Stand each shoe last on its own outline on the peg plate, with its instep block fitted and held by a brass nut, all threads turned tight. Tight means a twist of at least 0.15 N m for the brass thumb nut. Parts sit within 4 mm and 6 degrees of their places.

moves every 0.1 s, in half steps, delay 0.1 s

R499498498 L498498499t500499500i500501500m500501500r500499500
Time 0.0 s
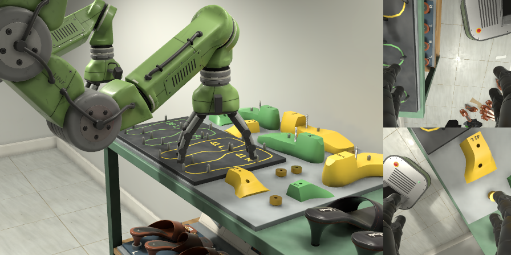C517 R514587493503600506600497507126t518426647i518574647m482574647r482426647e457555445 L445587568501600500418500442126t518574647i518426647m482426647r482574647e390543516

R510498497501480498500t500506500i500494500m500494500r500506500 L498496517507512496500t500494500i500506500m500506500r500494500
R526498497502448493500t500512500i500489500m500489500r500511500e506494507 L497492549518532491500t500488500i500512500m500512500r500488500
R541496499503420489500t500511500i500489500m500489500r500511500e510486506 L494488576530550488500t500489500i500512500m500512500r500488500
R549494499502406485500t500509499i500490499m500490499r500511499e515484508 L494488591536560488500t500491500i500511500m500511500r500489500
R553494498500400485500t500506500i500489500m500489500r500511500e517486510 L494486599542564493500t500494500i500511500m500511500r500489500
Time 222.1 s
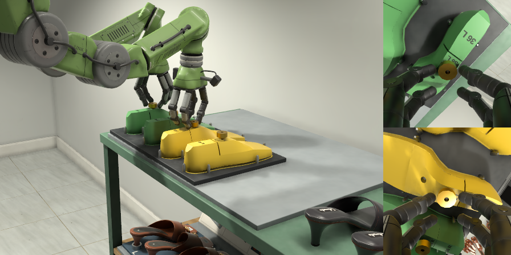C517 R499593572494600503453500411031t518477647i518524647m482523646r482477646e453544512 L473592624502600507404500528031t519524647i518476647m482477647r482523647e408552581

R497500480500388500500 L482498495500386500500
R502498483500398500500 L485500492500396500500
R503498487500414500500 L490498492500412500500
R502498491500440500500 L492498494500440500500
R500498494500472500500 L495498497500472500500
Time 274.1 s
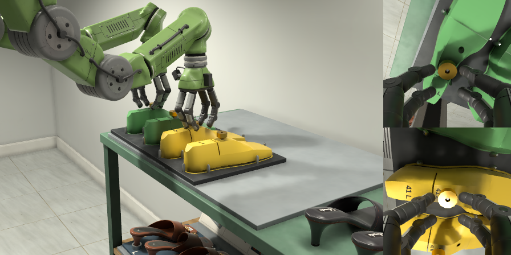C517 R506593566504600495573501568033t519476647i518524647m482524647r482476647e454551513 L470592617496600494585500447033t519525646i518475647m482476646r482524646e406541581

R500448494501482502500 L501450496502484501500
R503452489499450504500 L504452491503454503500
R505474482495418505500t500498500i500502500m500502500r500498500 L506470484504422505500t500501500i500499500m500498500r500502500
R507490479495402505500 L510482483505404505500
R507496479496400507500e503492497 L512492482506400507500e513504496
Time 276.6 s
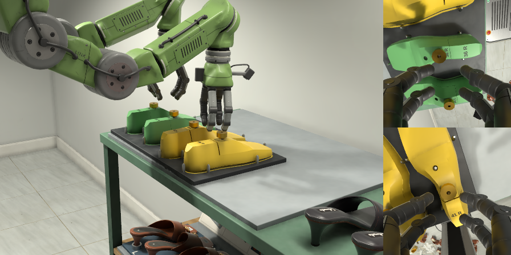C517 R516586543496600496528497404036t519474647i518526647m482526647r482474647e458548502 L484581597495600503410497457036t519526646i518474647m482474646r482526647e415538573

R506498484504422505500 L505522488505430496500
R505498488501444504500 L502528491502454499500
R500498494501470502500 L499520496502478499500
hold
Re490460494 L498498501499500498500
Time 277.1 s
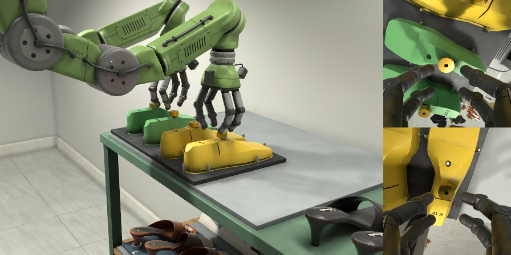C517 R517586540494600495573501432036t519474647i518526647m482526647r482474647e459545501 L485586595494600505439500421036t519526646i518474647m482474646r482526647e417542571

R496498499499500498500
hold
R498498499500500500500
hold
hold
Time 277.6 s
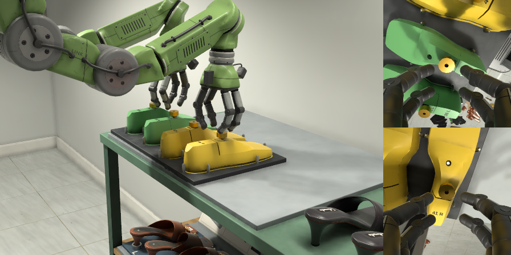C517 R517586540495600495573501432036t519474647i518526647m482526647r482474647e459545500 L485586595495600504439500421036t519526646i518474647m482474646r482526647e417542571

hold
R496498501 L496498499
hold
hold
hold
R498510499 L499512502
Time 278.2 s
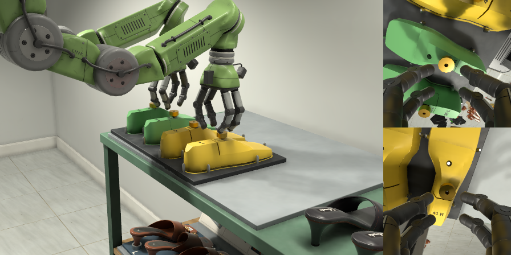C517 R517586540495600495573501432036t519474647i518526647m482526647r482474647e459545501 L485586595495600504439500421036t519526646i518474647m482474646r482526647e416543571

R498520499t500503500i500497500m500497500r500503500 L499522504t500498500i500503500m500502500r500497500
R499524498t500505500i500495500m500495500r500505500e498508499 L499526502t500496500i500506500m500505500r500495500
R500520500t500505500i500495500m500495500r500505500e497502497 L498522501t500496500
R496512499t500505500i500495500m500495500r500505500 L498514499t500496500i500506500m500504500r500495500
R496502499t500505500i500495500m500495500r500505500 Lt500496500i500505500m500504500r500495500
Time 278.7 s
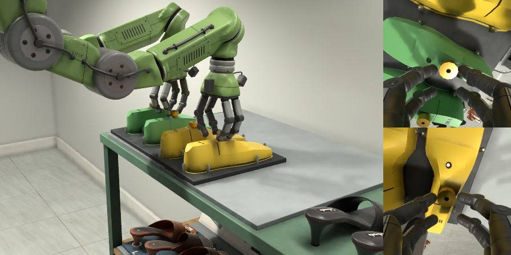C517 R517592540495600495573501432027t519479647i518522647m482522647r482479647e458547500 L485592596494600504439500421027t519522646i518479647m482478646r482522647e416545572

Rt500502499i500496499m500497499r500503499 Lt500496500m500504500r500495500
R498498501499506498500t500510497i500485495m500486495r500515495 L498498499500506500500t500497499i500506498m500505499r500495499
R497498503499532498500t500518492i500473487m500474488r500526488e501494502 L501498502500532500500t500488495i500520491m500517493r500483492e502500501
R493498506500562500500t500524488i500466482m500470483r500530483e500486500 L504498505500562500500t500479490i500532483m500528485r500472485e502502501
R492498510500592500500t500522490i500469484m500481490r500519490 L508498506500592500500t500477489i500534481m500527485r500473485
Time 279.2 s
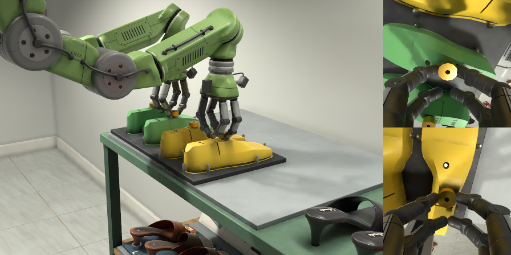C517 R517592540495600496561500421019t518482646i518518646m482506641r482495642e458547500 L486592596495600505427500432020t519519646i518483646m482491643r482508643e416545571

R494498514500610500500t500521491i500471486m500485492r500515492 L512498507502612499500t500477489i500535481m500520489r500481489
R496498516499620498500t500519492i500473488m500487494r500513494 L513498503500620500500t500477490i500534482m500519491r500482491
R500498515499622498500t500518493i500475489m500488495r500512495 L515496500500620500500
R504498513500622500500t500517494i500476490m500490496r500510496 L513498496499620498500t499478491i500534483m500518491
R506498513500622500500t500515494i500478491m500491496r500509496 L512498492499622498500t499480491i500532484m500516491r500484491
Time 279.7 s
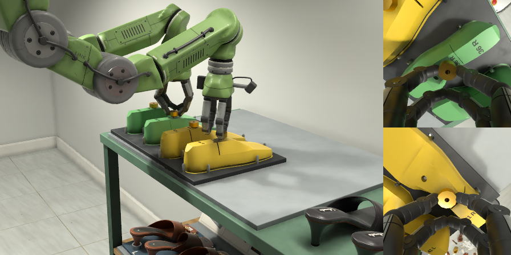C517 R516592545494600502463500407019t518483646i518518646m482506642r482495642e458549500 L490592597502600507404500528019t519518646i518483646m482494642r482505641e416544571

R509498510500622500500t501514495i500481493m500493497r500506497 L509498489500622500500t500482492i500529486m500513493r500487493
R512498507500622500500t501511496i500485495m500497499r500503499 L509498487500620500500t500484494i500526488m500510495r500490495
R514498505500620500500t500509497i500487496m500499500r500501500 L505498486500620500500t500486495i500524490m500508496r500492496
R513500501500620500500t500508498i500489497m500501501r500499501 L500498484500622500500t500487495i500523491m500507497r500493497
R513500496500622500500t500506498i500491497m500503501r500497501e502506501 L497498482500622500500t500488495i500522491m500506497r500494497e498468501
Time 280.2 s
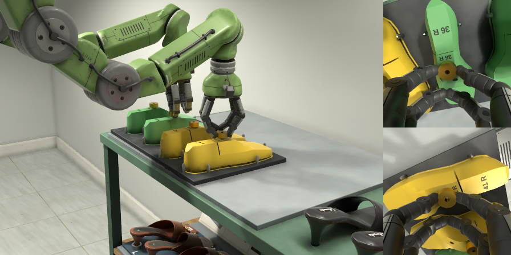C517 R520592547499600507400500493020t518482647i518518647m482507643r482494643e459553501 L493592594507600501484500599019t519518646i518482646m482494642r482505642e416542571

R513500494498622501500t500505498i500493498m500504501r500496501 L493498483499620498500t500489496i500520492m500505498r500495498e498468501
R512500490498622501500t500504498i500494498m500505501r500495501 L490498486499620498500i500519493m500504499r500497499e498474501
R509498487500622500500t500504499i499496499m500505502r500495502 L488498487500622500500t500490496i500518493m500503498e502478501
R506498484500622500500t501506498i499492497m500500501r500500501e501500502 L485498490500622500500t500490497m500503499r500497499
R503498482500622500500t501510497i499487496m500493498r500507498 L483498492500622500500t500491497i500517494m500502499r500498499
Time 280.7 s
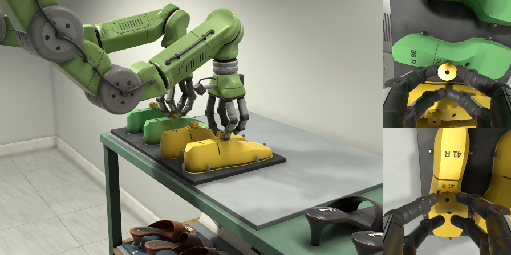C517 R524592545506600504450500587021t518482647i518519647m482513645r482488645e460555501 L491592590504600494582500558020t519518646i518482647m482493643r482506642e415536571

R500500484500620500500t501512495i499483493m500489495r500511495 L481498497500622500500
R495500483498620501500t500510496i499485494m500493496r500507496 L479498500500622500500t500492497i500516494m500501499r500499499
R491498484498622501500t500508497i499488496m500501500r500499500 L482500503500620500500t500493497i500514495m500500499r500501500
R488498485499622498500t500506498i499490497m500503501r500497501 L483500507500620500500m500499500
R486498487499620498500i499491497 L484498511500622500500t500492497i500515495m500501500r500499500
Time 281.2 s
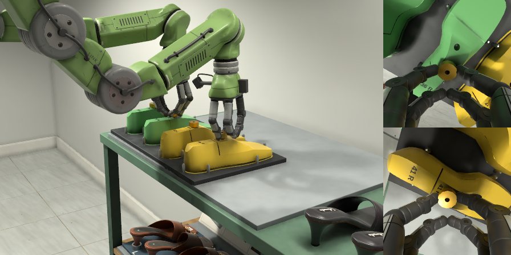C517 R524592540505600496557500582020t518483646i518519646m482507643r482493643e460555501 L487592589496600494587500452020t519518646i518482647m482492642r482507642e415530571

R485498490500616500500i499490497m500501501r500499501 L487498514500618500500t500489496i500520492m500506498r500495498e504490501
R484500494500602500500t500507498i499488497m500499500r500501500 L491498513500602500500t500486495i500523490m500509496r500491496e504496501
R487500497500582500500t500506498i499491497 L494498510500582500500t500490496i500517493m500506497r500494497e502500501
R491498498500552500500t500502499i500497499m500500499r500500499 L498498507500554500500t500496499i500506499m500501500r500499500
Rt500500499i500501500m500501500r500499500 Lt500501500i500499500m500498500r500502500
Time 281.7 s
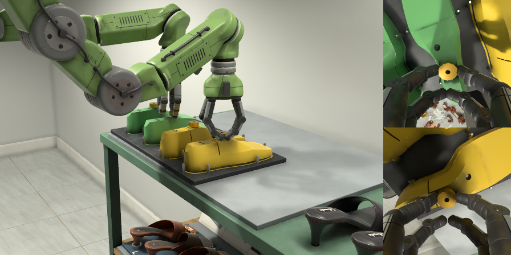C517 R520592539501600493600500505021t518482647i518518647m482508643r482492644e460556501 L484592593493600499515500401020t519519646i518483647m482493642r482506642e414527571

R500498500500478500500t500499500i500502500m500502500r500498500 L499500496500478500500t500501500i500498500m500497500r500502500
R506498500500440500500t500498500i500502500m500503501r500497501 L499500490500440500500t500502499i500498499m500497500r500503500
R511498503500408500500t500498500i500503500m500504500r500496500 L503500487500408500500t500502500i500498500m500497501r500503501
R512498505500388500500t500495500i500504500m500508501r500492501 L506498486500388500500t500504500i500496500m500496501r500504501
R509498510500380500500m500509502r500490502 L509498487500380500500
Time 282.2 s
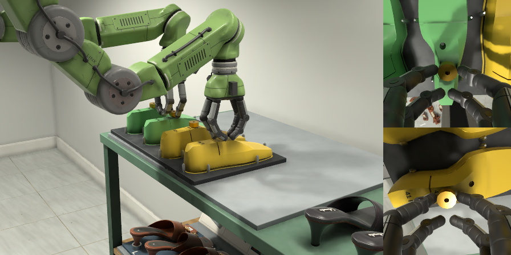C517 R522592539503600494587500549027t518479647i518522647m482512643r482489644e460555501 L485592591494600496557500418026t519522646i518479647m482490643r482509643e415529571

R508496512500380500500t500498500i500501500m500509502r500491502 L511498489500380500500t500501500
R504498513500380500500m500507502r500493502 L512500492500380500500t500499500m500493502r500508502
R502498514500380500500 L514500498500380500500t500499500m500492502r500510502
R498498515500380500500 L515498502500378500500m500492502r500509502
R494498516502380499500 L514498505502378499500m500494502r500506502
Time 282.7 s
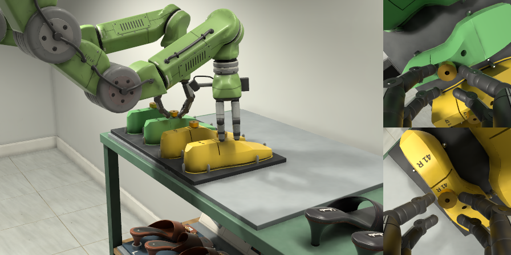C517 R524592543506600500495501600032t518476647i518524647m482522646r482478646e460554501 L489592589500600493599501514031t519523646i518476647m482481645r482518645e415536571

R490498515502378499500r500499500 L510498508502378499500r500504501
R487498512500378500500 L509498510499380498500
R484498509500380500500 L508498512499380498500
R483498507500380500500 L504500515500378500500
R482496503502380499500 L500500516500378500500
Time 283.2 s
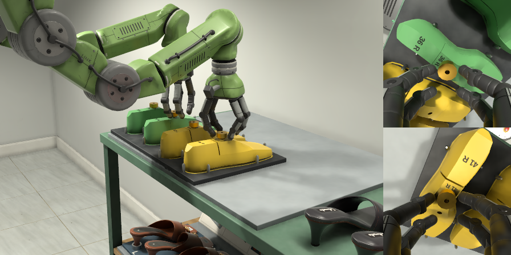C517 R522592547503600506408500539032t518476647i518524647m482523646r482477646e459553501 L493592592507600498530500595031t519523646i518476647m482477647r482523646e415542571

R479498500500380500500 L497498518500380500500
R480498495500378500500 L492498515500380500500
R483498492500378500500 L487498514500378500500
R484498488500380500500 L484498511500378500500
R486498485500380500500e500492500 L484498509500380500500e504498501
